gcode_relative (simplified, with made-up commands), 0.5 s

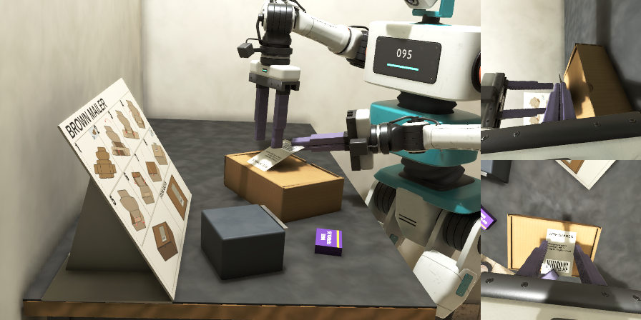R 528 -18 989, 3 0 -100, -1 -100 0, 58. L 453 -7 971, 66 -72 -19, -27 0 -96, 0. Camera 1147 878 1282, -50 -81 -30, -86 51 4

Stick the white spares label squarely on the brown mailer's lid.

T1 G91 G1 X11.8 Y0.8 Z-42.1 A0.0 B0.0 C0.0 S37.8
T2 G91 G1 X-6.5 Y-0.6 Z-19.9 A0.0 B0.0 C0.0 S0.0
